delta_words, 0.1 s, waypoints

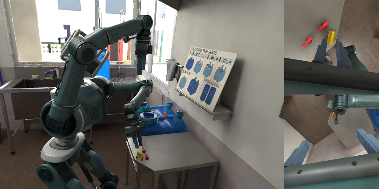R 6 166 863, 0 100 0, 14 0 99, 110. L 14 593 883, 26 94 -21, -64 1 -77, 22. Base. Camera 1482, 2 32 95, 100 -6 0

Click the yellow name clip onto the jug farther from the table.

R away 1 L down 16 near 4 ccw 1 tipleft 1 B500500500
